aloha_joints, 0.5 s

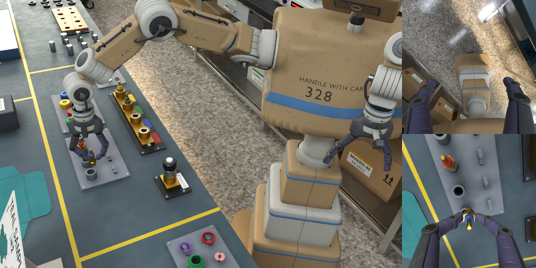R joints -43 134 -46 75 12 44 19, 266 -696 72, 0 0 -100, -31 95 0, 16, tips 0 -17 145, 0 16 146. L joints 121 -2 -89 106 -81 29 -70, 282 31 192, 0 0 -100, 0 -100 0, 126, tips 0 75 146, 0 -74 147. Torso joints 501. Base. Camera 1032 -276 828, -77 -10 -63, -16 99 4
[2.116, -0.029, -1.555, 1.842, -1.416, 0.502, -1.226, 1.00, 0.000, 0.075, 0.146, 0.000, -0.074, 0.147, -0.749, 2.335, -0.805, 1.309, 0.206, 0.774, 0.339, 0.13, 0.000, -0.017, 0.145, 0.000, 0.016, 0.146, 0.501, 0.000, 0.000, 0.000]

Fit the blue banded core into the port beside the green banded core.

[2.117, -0.030, -1.556, 1.840, -1.416, 0.503, -1.227, 1.00, 0.000, 0.075, 0.146, 0.000, -0.074, 0.147, -0.720, 2.470, -1.300, 1.654, 0.666, 0.554, -0.723, 0.01, 0.000, -0.002, 0.139, 0.000, -0.006, 0.135, 0.501, 0.000, 0.000, 0.000]
